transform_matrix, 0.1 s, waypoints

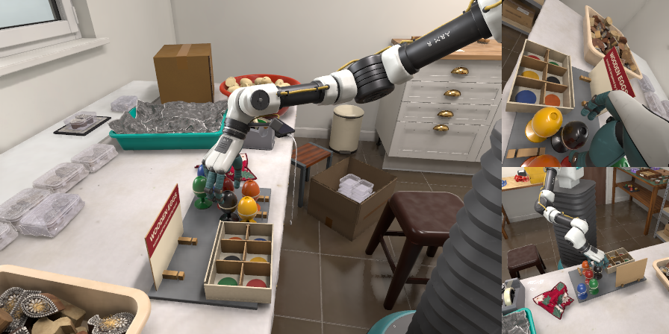R 457 -534 102, 0 0 -100, 94 34 0, 58, tips 15 10 124, 23 83 125, 6 84 125, -10 40 66, -22 39 60. Base. Camera 759 5 546, -49 -70 -52, -81 58 -2
matrix: -0.337 0.942 0.001 0.457 0.942 0.337 0.004 -0.534 0.004 0.002 -1.000 0.102; gripper: 0.058; thumb: 0.015 0.010 0.124; index: 0.023 0.083 0.125; middle: 0.006 0.084 0.125; ring: -0.010 0.040 0.066; little: -0.022 0.039 0.060
base: 0.000 0.000 0.000

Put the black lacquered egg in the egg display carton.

matrix: -0.339 0.941 0.003 0.457 0.941 0.339 -0.002 -0.534 -0.003 0.003 -1.000 0.072; little: -0.021 0.039 0.060
base: 0.000 0.000 0.001
